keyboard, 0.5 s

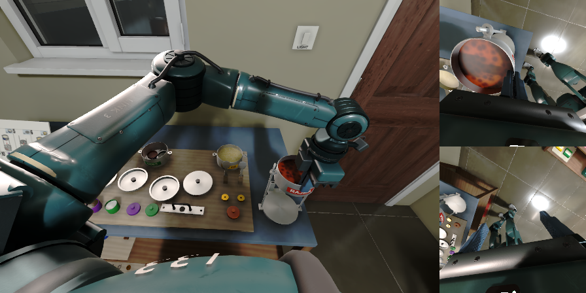R 448 235 0, -1 100 0, 62 1 -78, 110. L 221 388 266, -1 100 0, -4 0 -100, 4. Base. Head 23 43. Camera 614, 0 68 73, 100 0 0

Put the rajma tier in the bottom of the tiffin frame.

L> f103 x4
